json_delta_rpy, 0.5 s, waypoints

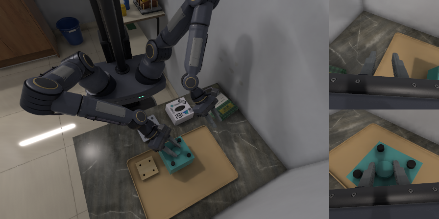R 557 120 113, 62 58 -53, 73 -68 10, 36. L 510 328 169, 72 38 -57, 47 -88 0, 32. Base. Camera 728 -28 818, -47 21 -86, 33 94 5

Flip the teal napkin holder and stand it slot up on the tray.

{"right": {"position": {"x": 4.6, "y": -32.6, "z": 28.2}, "rotation": {"roll": -14.3, "pitch": -25.8, "yaw": 21.5}, "grip": 0.20}, "left": {"position": {"x": 0.1, "y": -0.1, "z": 0.0}}, "base": {"forward": 0.1, "left": 0.0, "turn_left": 0.0}}
